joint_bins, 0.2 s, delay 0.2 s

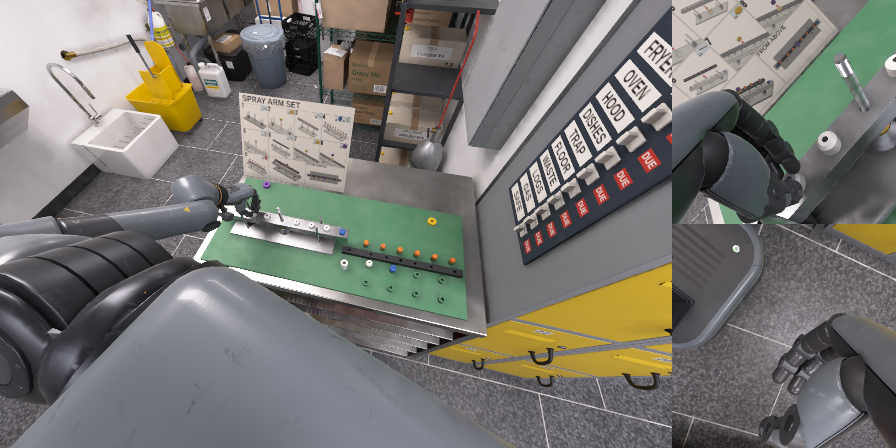R joints -37 12 -8 78 11 -55 -5, 12 -339 701, -78 0 -63, 63 1 -78, 32, tips 17 23 124, 26 71 125, 6 71 124, -15 71 121. L joints -43 72 -3 111 40 -17 30, 368 500 981, 3 -1 -100, -100 -1 -3, 5, tips 17 -35 123, 24 -55 124, 6 -58 124, -13 -40 64. Torso joints 879. Base. Head 31 57. Camera 107 32 1620, 47 28 -84, 51 -86 0

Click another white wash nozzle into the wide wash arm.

128 128 128 128 128 128 128 83 128 128 128 128 128 128 128 128 128 128 128 128 127 128 129 129 128 128 128 0 128 128 128 128 128 128 128 128 128 128 128 128 128 128 128 128 128 128
